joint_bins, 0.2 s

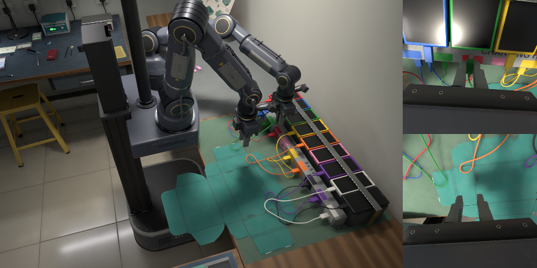R joints -1 5 -30 132 -26 36 -8, 275 -343 142, 0 0 -100, 0 -100 0, 26. L joints -38 85 23 42 -39 74 60, 478 -245 93, 1 0 -100, -1 -100 0, 12. Torso joints 550. Base. Camera -100 -1078 998, 20 68 -71, 96 -29 -2

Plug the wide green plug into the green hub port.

128 128 128 128 128 128 128 60 128 130 128 123 128 130 125 0 128 128 128 128
